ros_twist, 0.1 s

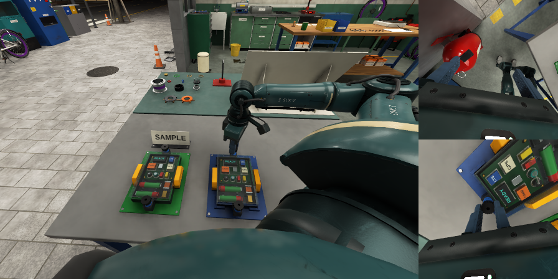R 350 -351 68, -1 0 -100, -44 90 0, 25. L 421 416 238, 0 0 -100, 0 -100 0, 110. Base. Head -37 44. Camera 95 -49 480, 58 -43 -69, -60 -80 0

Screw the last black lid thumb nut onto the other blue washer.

right_twist: {linear: {x: -0.008, y: 0.006, z: -0.020}, angular: {x: 0.00, y: 0.00, z: 0.00}}
right_gripper: {position: 0.000}
left_twist: {linear: {x: 0.000, y: 0.000, z: 0.000}, angular: {x: 0.00, y: 0.00, z: 0.00}}
left_gripper: {position: 0.110}
cmd_vel: {linear: {x: 0.000, y: 0.000}, angular: {z: 0.00}}
head: {pan: 0.00, tilt: 0.00}
